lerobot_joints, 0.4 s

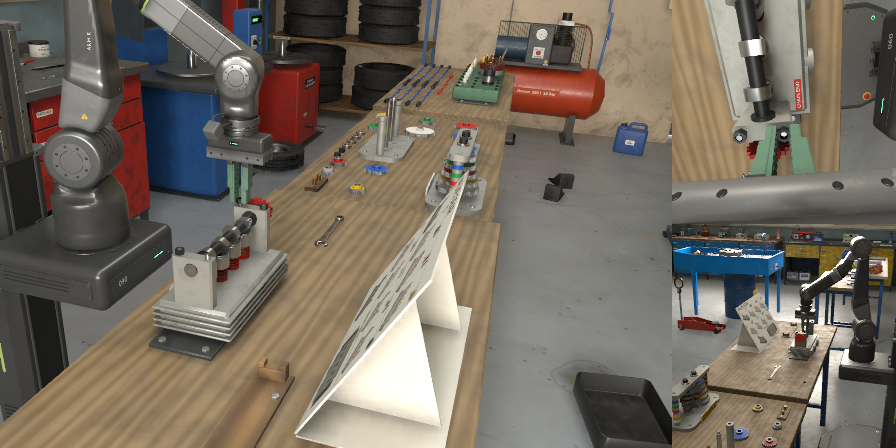R joints -14 14 112 0 55 -75, 384 12 983, 0 0 -100, -100 2 0, 12. Torso joints 445. Base. Camera 840 -980 1400, -24 89 -40, 96 28 5
{"j1.pos": -13.8, "j2.pos": 13.6, "j3.pos": 111.7, "j4.pos": -0.3, "j5.pos": 54.9, "j6.pos": -75.1, "grip.pos": 11, "t1.pos": 445.2, "forward.pos": 0.0, "left.pos": 0.0, "turn_left.pos": 0.0}

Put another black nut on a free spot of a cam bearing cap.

{"j1.pos": -13.6, "j2.pos": 13.8, "j3.pos": 111.6, "j4.pos": 0.0, "j5.pos": 54.9, "j6.pos": -23.2, "grip.pos": 0, "t1.pos": 445.1, "forward.pos": 0.1, "left.pos": 0.1, "turn_left.pos": 0.0}
